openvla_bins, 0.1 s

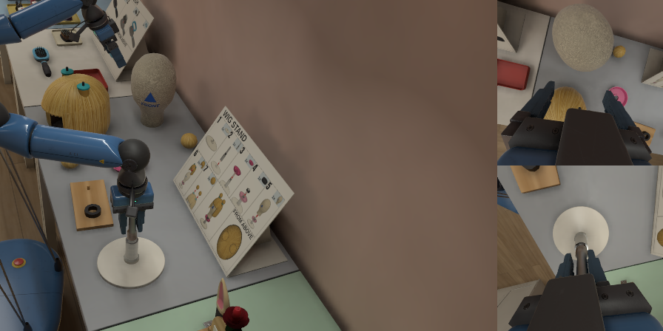R -293 152 1292, -16 78 60, 93 -9 36, 30. L -432 -357 1679, 22 62 75, 50 59 -64, 94. Base. Camera 1826, 15 -79 -60

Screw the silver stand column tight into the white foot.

128 128 128 128 127 127 0 128 128 128 128 128 128 255 128 128 128
